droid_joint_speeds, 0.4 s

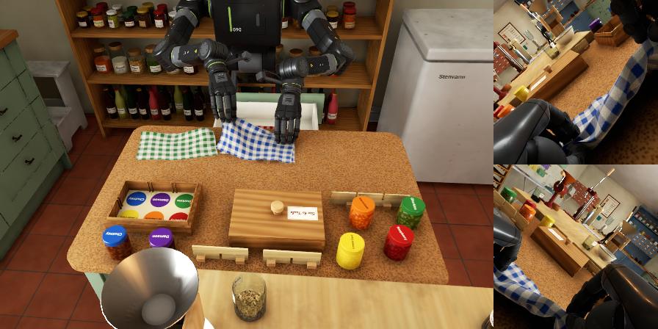R joints 83 10 -58 72 31 -59 36, 724 19 949, 39 14 -91, 86 30 41, 0, tips 15 44 122, 19 57 126, 4 56 125, -13 51 122, -28 52 109. L joints 77 28 -56 76 36 -61 35, 731 170 881, 28 -3 -96, -96 10 -28, 2, tips 17 -46 119, 21 -60 124, 4 -64 123, -13 -64 121, -28 -66 109. Torso joints 190. Base. Camera 1664 186 1590, -75 -10 -66, -11 99 -3

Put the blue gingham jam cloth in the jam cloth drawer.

[0.00, 0.00, 0.00, 0.00, 0.00, 0.00, 0.00, 1.00, 0.000, 0.000, 0.000, 0.000, 0.000, 0.000, 0.000, 0.000, 0.000, 0.000, 0.000, 0.000, 0.000, 0.000, 0.000, 0.00, 0.00, 0.00, 0.00, 0.00, 0.00, 0.00, 0.79, -0.003, 0.027, 0.009, 0.000, -0.007, 0.004, 0.000, 0.000, 0.001, 0.000, -0.004, 0.001, 0.000, -0.004, -0.001, 0.000, 0.000, 0.000, 0.000]
